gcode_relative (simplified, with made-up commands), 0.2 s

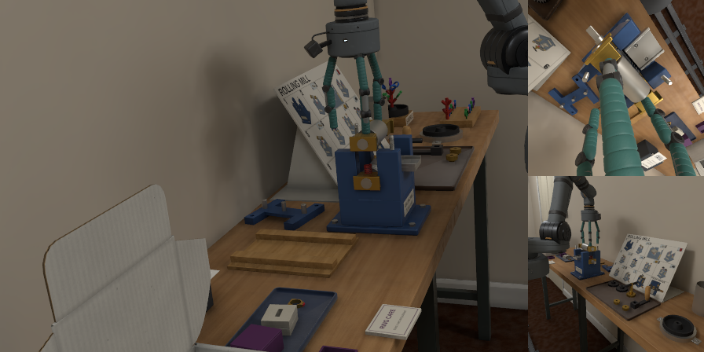R 467 106 207, 1 -1 -100, -100 0 -1, 89. Base. Camera 82 1393 511, 41 -87 -28, -91 -39 -12

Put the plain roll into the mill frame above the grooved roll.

G91 G1 X-0.4 Y-0.2 Z-2.2 A0.2 B-0.1 C0.0 S50.0
